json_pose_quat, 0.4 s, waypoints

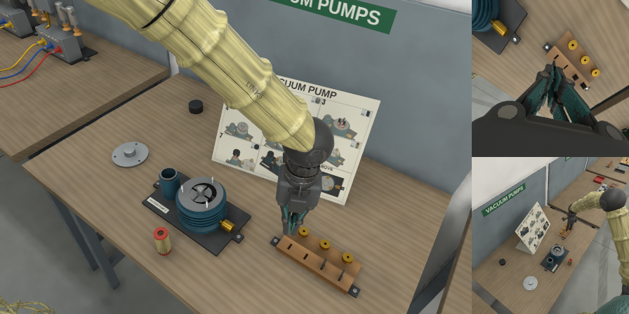R 662 -582 1033, 0 0 -100, 46 -89 0, 3. Base. Camera 237 -739 1653, 58 42 -70, 60 -80 2
{"arm": {"position": [0.662, -0.582, 1.033], "rotation": [0.002, 0.971, 0.239, -0.001], "gripper": 0.003}, "base": [0.000, 0.000, 0.000]}

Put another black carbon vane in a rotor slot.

{"arm": {"position": [0.652, -0.507, 1.057], "rotation": [-0.001, 0.895, 0.446, -0.005], "gripper": 0.000}}
